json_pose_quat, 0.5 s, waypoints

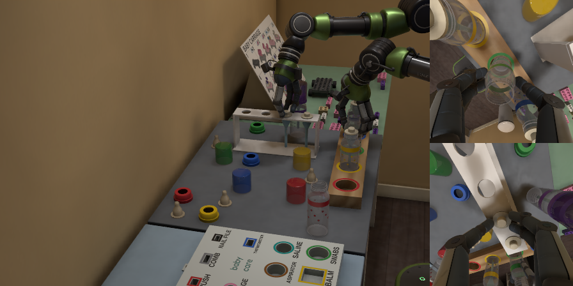R 597 47 134, 0 -1 -100, -31 -95 0, 24, tips 0 -21 146, 12 20 147, -12 20 146. L 401 70 106, 0 2 -100, 76 -64 -2, 44, tips 0 30 145, 12 -31 147, -12 -30 146. Base. Camera 280 1614 831, 29 -85 -45, -95 -30 -5
{"right": {"position": [0.597, 0.047, 0.134], "rotation": [0.002, 0.988, -0.157, 0.002], "gripper": 0.024, "thumb": [0.000, -0.021, 0.146], "index": [0.012, 0.020, 0.147], "middle": [-0.012, 0.020, 0.146]}, "left": {"position": [0.401, 0.070, 0.106], "rotation": [0.011, -0.907, -0.422, -0.003], "gripper": 0.044, "thumb": [0.000, 0.030, 0.145], "index": [0.012, -0.031, 0.147], "middle": [-0.012, -0.030, 0.146]}, "base": [0.000, 0.000, 0.000]}

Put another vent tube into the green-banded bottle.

{"right": {"position": [0.597, 0.047, 0.133], "gripper": 0.001, "thumb": [0.000, -0.014, 0.146], "index": [0.012, 0.013, 0.147], "middle": [-0.012, 0.016, 0.146]}, "left": {"position": [0.402, 0.078, 0.169], "rotation": [0.011, -0.906, -0.423, -0.002], "gripper": 0.057, "thumb": [0.000, 0.038, 0.145], "index": [0.012, -0.036, 0.147], "middle": [-0.012, -0.036, 0.146]}}
